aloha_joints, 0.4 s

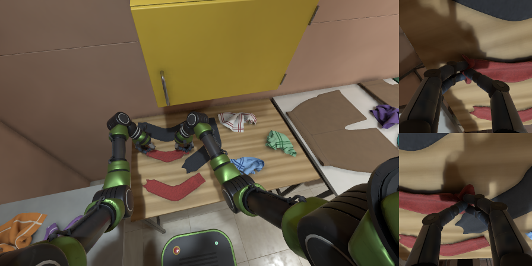R joints -16 22 75 39 -88 103, 577 -4 816, 0 0 -100, 9 -100 0, 0, tips 0 -5 142, 12 5 144, -12 5 144. L joints 5 26 70 38 -108 76, 602 199 816, 1 1 -100, -30 -95 -1, 0, tips 0 6 142, 12 -4 144, -12 -5 143. Torso joints 626. Base. Head -9 54. Camera 106 -10 1622, 57 -9 -82, -15 -99 0
[0.081, 0.446, 1.221, 0.670, -1.880, 1.322, 0.00, 0.000, 0.006, 0.142, 0.012, -0.004, 0.144, -0.012, -0.005, 0.143, -0.282, 0.388, 1.309, 0.685, -1.543, 1.797, 0.00, 0.000, -0.005, 0.142, 0.012, 0.005, 0.144, -0.012, 0.005, 0.144, 0.626, 0.000, 0.000, 0.000, -0.152, 0.951]

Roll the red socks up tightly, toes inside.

[0.078, 0.285, 1.514, 0.698, -1.911, 1.414, 0.00, 0.000, -0.018, 0.126, 0.012, 0.014, 0.133, -0.012, 0.014, 0.133, -0.293, 0.297, 1.496, 0.694, -1.644, 1.823, 0.00, 0.000, 0.019, 0.127, 0.012, -0.014, 0.133, -0.012, -0.015, 0.133, 0.626, 0.000, 0.000, 0.000, -0.152, 0.949]
